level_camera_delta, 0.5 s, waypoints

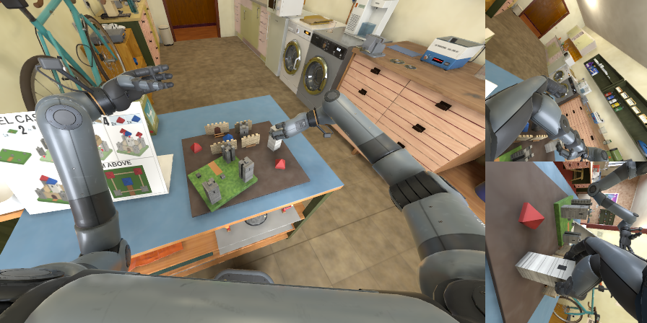R 157 477 548, -49 62 62, -78 1 -62, 39, tips 17 19 123, 26 74 125, 6 75 124, -13 40 61. L -210 197 436, 98 -3 21, 21 -15 -97, 96, tips 17 13 122, 29 -106 123, 6 -107 125, -18 -107 121. Base. Head 3 52. Camera 591, 0 78 62, 100 0 0

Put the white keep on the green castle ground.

R470456475500500500485t502523495i499488498m500489497r500501496 L500500500 B500500500
